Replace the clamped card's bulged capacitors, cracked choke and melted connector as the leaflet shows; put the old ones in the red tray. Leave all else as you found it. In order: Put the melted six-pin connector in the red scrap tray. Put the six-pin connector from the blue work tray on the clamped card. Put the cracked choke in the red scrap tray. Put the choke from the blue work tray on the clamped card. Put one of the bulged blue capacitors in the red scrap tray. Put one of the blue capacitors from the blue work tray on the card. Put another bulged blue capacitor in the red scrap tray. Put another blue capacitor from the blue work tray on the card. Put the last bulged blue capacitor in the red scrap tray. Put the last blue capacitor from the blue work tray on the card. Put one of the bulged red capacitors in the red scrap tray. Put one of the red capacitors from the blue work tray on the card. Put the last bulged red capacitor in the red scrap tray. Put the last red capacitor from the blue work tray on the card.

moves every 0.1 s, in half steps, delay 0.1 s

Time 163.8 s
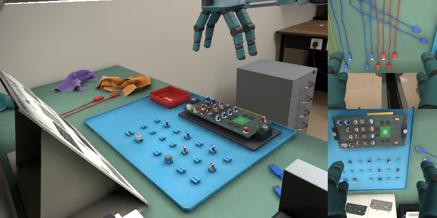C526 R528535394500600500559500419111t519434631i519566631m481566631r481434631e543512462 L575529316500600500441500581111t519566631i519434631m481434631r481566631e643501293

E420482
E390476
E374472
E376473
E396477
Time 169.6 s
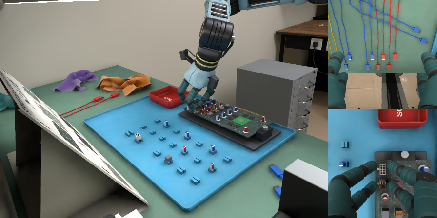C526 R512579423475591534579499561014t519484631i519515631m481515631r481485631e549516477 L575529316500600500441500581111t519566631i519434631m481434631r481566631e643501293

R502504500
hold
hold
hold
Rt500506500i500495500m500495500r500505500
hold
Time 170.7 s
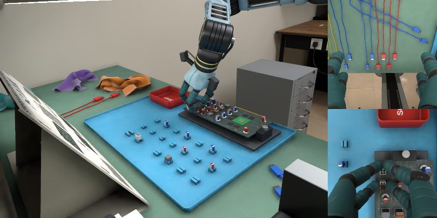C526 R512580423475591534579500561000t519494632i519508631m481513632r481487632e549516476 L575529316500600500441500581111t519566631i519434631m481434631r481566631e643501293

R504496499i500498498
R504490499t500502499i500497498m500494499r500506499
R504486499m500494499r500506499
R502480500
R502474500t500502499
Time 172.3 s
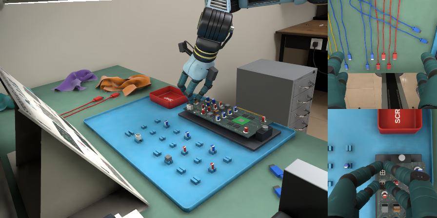C526 R512574425475591534579500561000t519495631i519508631m481511632r481489632e549514478 L575529316500600500441500581111t519566631i519434631m481434631r481566631e643501293

R445494606
R439496619
R436498625
R436498627
R436504625
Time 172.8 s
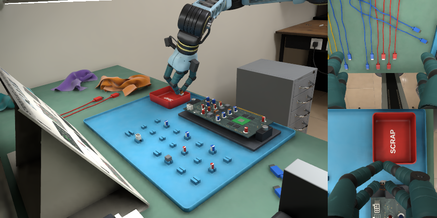C526 R501573443475591533579499561000t519495631i519508631m481511632r481489632e556513489 L575529316500600500441500581111t519566631i519434631m481434631r481566631e643501293

R439512619
R451528601
R464538575
R478532547
R491520523
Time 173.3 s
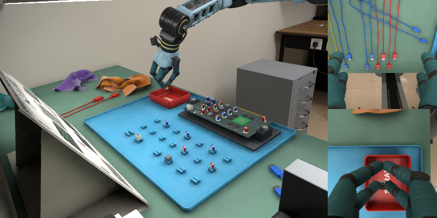C526 R490576465475591533579499561000t519495631i519508631m481511632r481489632e561512495 L575529316500600500441500581111t519566631i519434631m481434631r481566631e643501293

hold
hold
hold
hold
R502510500
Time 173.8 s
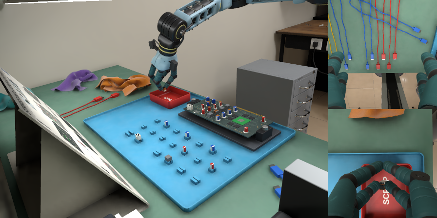C526 R489579468475591534579500561000t519495631i519508631m481511632r481489632e562512495 L575529316500600500441500581111t519566631i519434631m481434631r481566631e643501293

R504520497
R504526497
R504526497
hold
hold
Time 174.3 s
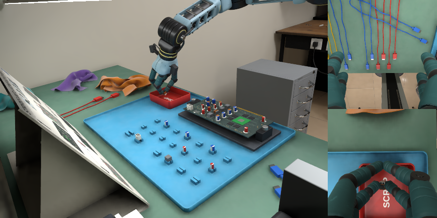C526 R489583467475591534579499561000t519495631i519508631m481511632r481489632e561513495 L575529316500600500441500581111t519566631i519434631m481434631r481566631e643501293

Rt500499499i500499499m500497498r500503498
Rt500494500i500504500m500501499r500499499
Rt500491500i500507500m500504499r500496499
Rt500492500
Rm500503500r500497500
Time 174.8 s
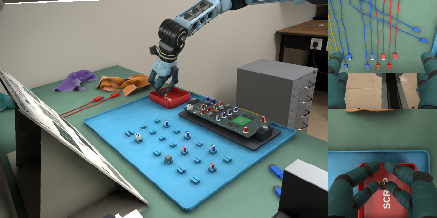C526 R489584467475591534579500561005t519489631i519511631m481513631r481487631e561513494 L575529316500600500441500581111t519566631i519434631m481434631r481566631e643501293

Rt500498500
Ri500501500
hold
R502486500
R502474498
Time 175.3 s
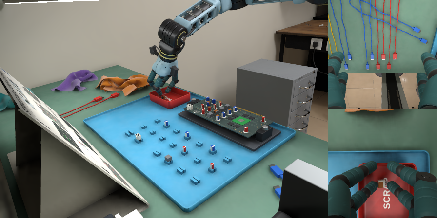C526 R489584467475591534579500561014t519485631i519515631m481515631r481485631e561513494 L575529316500600500441500581111t519566631i519434631m481434631r481566631e643501293

R500460488
R497450474
R489446447
R479448420e458498455
R474462393e442498431
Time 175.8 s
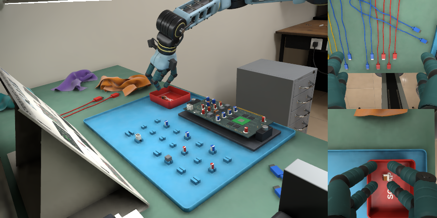C526 R488577464474591534579500561014t519485631i519515631m481515631r481485631e560512494 L575529316500600500441500581111t519566631i519434631m481434631r481566631e643501293

R467476373
R466488363
R465494359500500502500
R465496357
R465496355
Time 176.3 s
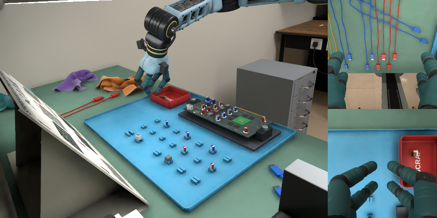C526 R481573439475591534579499561014t519485631i519515631m481515631r481485631e549513478 L575529316500600500441500581111t519566631i519434631m481434631r481566631e643501293

R465498355
R467502355
R468514365
R472528377
R479542404
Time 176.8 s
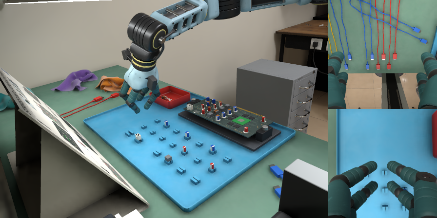C526 R474574413475591534580499561014t519485631i519515631m481515631r481485631e542515451 L575529316500600500441500581111t519566631i519434631m481434631r481566631e643501293

R487548431
R493540461
R498528482
R501516494
R502508500
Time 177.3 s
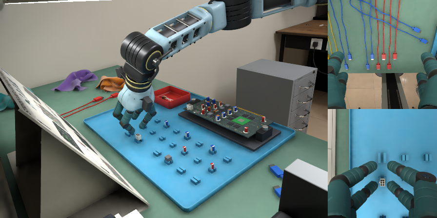C526 R471581401475591534579499561014t519485631i519515631m481515631r481485631e543519432 L575529316500600500441500581111t519566631i519434631m481434631r481566631e643501293

hold
hold
hold
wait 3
R506498503
hold
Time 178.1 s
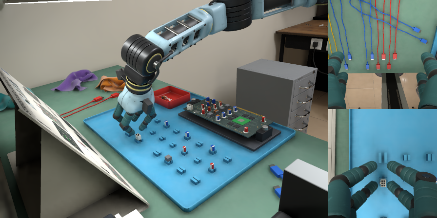C526 R471582401474591534579500561014t519485631i519515631m481515631r481485631e544519431 L575529316500600500441500581111t519566631i519434631m481434631r481566631e643501293

hold
hold
hold
R502506502
R500514502
R502520502
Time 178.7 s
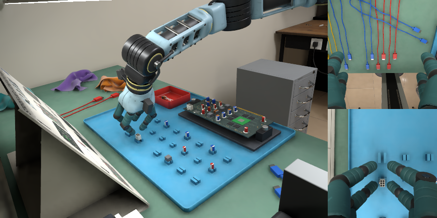C526 R471582401474591534579500561014t519485631i519515631m481515631r481485631e543519432 L575529316500600500441500581111t519566631i519434631m481434631r481566631e643501293

R502520502
R504514501
R504510501
R504506501
hold
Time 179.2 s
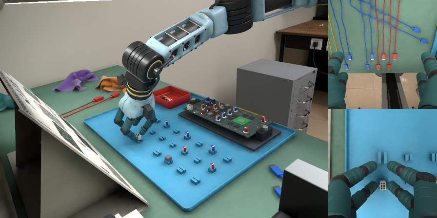C526 R471586401474591534579500561014t519485631i519515631m481515631r481485631e544521430 L575529316500600500441500581111t519566631i519434631m481434631r481566631e643501293

hold
hold
Rt500505500i500495500m500495500r500505500
hold
Rt500505500i500495500m500495500r500505500
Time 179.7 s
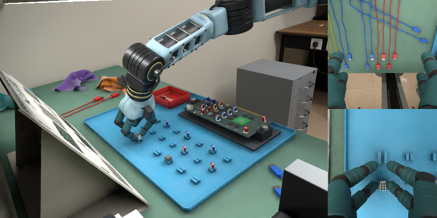C526 R471587401474591534579500561010t519487631i519513631m481513631r481486631e544521430 L575529316500600500441500581111t519566631i519434631m481434631r481566631e643501293

Rt500505500i500495500m500500499r500501500
Rt500505500i500495500m500500499r500500499
Rt500505500i500495500r500500499
Rt500501499i500498499m500497499r500504498
R504496501m500496499r500505499
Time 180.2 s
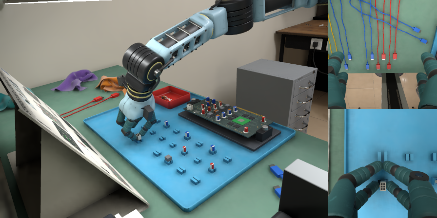C526 R471587402474591534579500561000t519494631i519507632m481513631r481487631e544521430 L575529316500600500441500581111t519566631i519434631m481434631r481566631e643501293

R504492501t500501499i500497498m500495499r500506499
R504488501
R504484501
R504476501
R504470501
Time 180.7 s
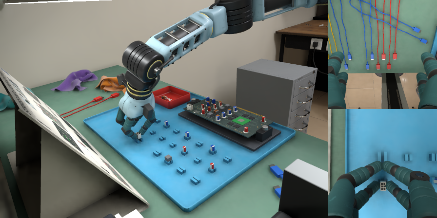C526 R471585402474591534579500561000t519493631i519507631m481512631r481488631e544521431 L575529316500600500441500581111t519566631i519434631m481434631r481566631e643501293

R504468501
R504472499
hold
hold
hold
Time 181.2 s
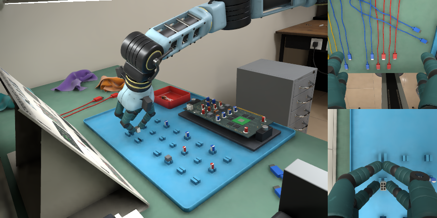C526 R471581401474591533579500561000t519493631i519507631m481513631r481488631e543519432 L575529316500600500441500581111t519566631i519434631m481434631r481566631e643501293

hold
hold
R513482506
R526466513
R550454526
R574454539
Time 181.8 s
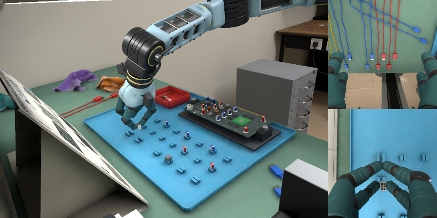C526 R472578402474591534579500561000t519493631i519507631m481513631r481488631e543518435 L575529316500600500441500581111t519566631i519434631m481434631r481566631e643501293

R600466551
R615478561
R626490566
R630496568
R627498564
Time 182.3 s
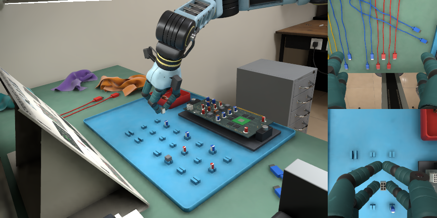C526 R488573411473590533579502561000t519493631i519507631m481513631r481488631e542515458 L575529316500600500441500581111t519566631i519434631m481434631r481566631e643501293

R621500561
R604506551
R582512542
R554514527
R530512514
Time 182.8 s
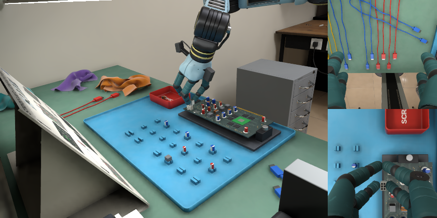C526 R510574422473590533579501561000t519493631i519507631m481513631r481488631e548514475 L575529316500600500441500581111t519566631i519434631m481434631r481566631e643501293

hold
R506504501
hold
hold
hold
hold
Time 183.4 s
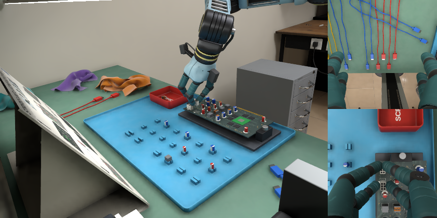C526 R512575423474591533579500561000t519493631i519507631m481513631r481488631e549515477 L575529316500600500441500581111t519566631i519434631m481434631r481566631e643501293

hold
hold
R502500498
hold
hold
R502498500
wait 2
R502504500500498500500
R502510500
R502514500
R502516500
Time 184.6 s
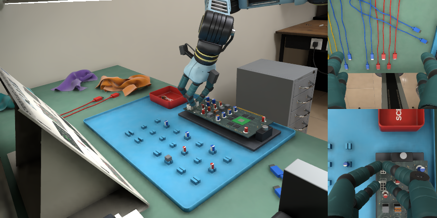C526 R512576423474591533579500561000t519493631i519507631m481513631r481488631e549515477 L575529316500600500441500581111t519566631i519434631m481434631r481566631e643501293

R502514500
R502510500
R504508499
hold
R504504499
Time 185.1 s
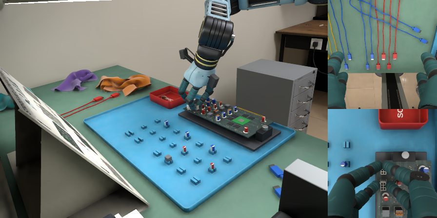C526 R512579423474591533579500562000t519493631i519507631m481513631r481488631e549516477 L575529316500600500441500581111t519566631i519434631m481434631r481566631e643501293

R502504500
hold
R502502500
hold
hold
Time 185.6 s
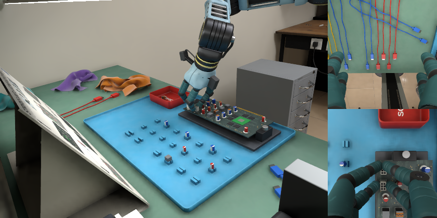C526 R512580423474591533579500562000t519493631i519507631m481513631r481488631e549516477 L575529316500600500441500581111t519566631i519434631m481434631r481566631e643501293

hold
R502500500
R502502500
hold
R502502500
